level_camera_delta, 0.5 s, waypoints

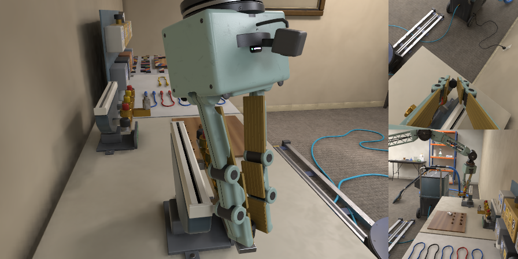R 71 238 278, 16 96 -21, -77 -1 -63, 24. Base. Camera 379, 0 39 92, 100 -1 0

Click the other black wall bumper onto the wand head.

R500501500500500499493 B500500500
